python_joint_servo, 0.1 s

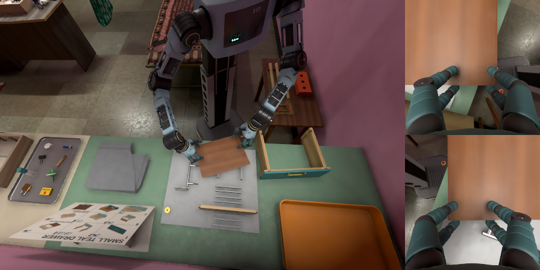R joints -14 36 12 93 61 -85 0, 358 -377 62, 7 39 -92, 98 -18 0, 50, tips 19 -33 131, 19 33 132, -19 33 131, -19 -33 131. L joints 42 -2 -75 63 56 -63 47, 399 -145 61, -7 -40 -92, -98 17 0, 51, tips 18 33 132, 19 -34 131, -19 -33 131, -19 33 131. Torso joints 821. Base. Camera 727 -464 947, -45 16 -88, 44 90 -6
right.servo_j([-0.250, 0.634, 0.211, 1.630, 1.070, -1.479, 0.007])
right.gripper.move(0.050)
right.move_thumb(0.019, -0.033, 0.131)
right.move_index(0.019, 0.033, 0.132)
right.move_middle(-0.019, 0.033, 0.131)
right.move_ring(-0.019, -0.033, 0.131)
left.servo_j([0.738, -0.034, -1.308, 1.103, 0.986, -1.092, 0.828])
left.gripper.move(0.051)
left.move_thumb(0.018, 0.033, 0.132)
left.move_index(0.019, -0.034, 0.131)
left.move_middle(-0.019, -0.033, 0.131)
left.move_ring(-0.019, 0.033, 0.131)
torso.move(0.821)
base.move(0.000, 0.000, 0.000)

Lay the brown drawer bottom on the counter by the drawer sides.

right.servo_j([-0.274, 0.664, 0.266, 1.743, 1.115, -1.564, 0.079])
right.move_thumb(0.019, -0.033, 0.130)
right.move_index(0.019, 0.033, 0.131)
right.move_ring(-0.019, -0.034, 0.131)
left.servo_j([0.774, -0.001, -1.288, 1.239, 0.989, -1.179, 0.906])
left.gripper.move(0.050)
left.move_thumb(0.019, 0.033, 0.132)
left.move_index(0.019, -0.033, 0.131)
